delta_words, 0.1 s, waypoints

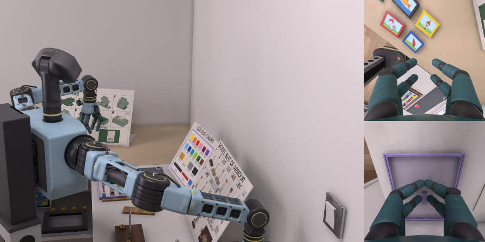R 225 902 1262, 0 100 0, -19 0 98, 0, tips 19 -7 131, 19 7 131, -19 13 131, -19 -13 131. L -407 765 2206, 0 100 0, 63 0 78, 27, tips 19 22 131, 19 -22 131, -19 -21 131, -19 21 131. Base. Camera 931, 1 31 95, 100 -2 0

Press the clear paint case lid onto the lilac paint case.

R left 2 up 13 ccw 1t500502499i500497498m500493498r500506498 L right 0 tipaway 0 close 1t500500500i500501500m500500499r500500500 B500500500
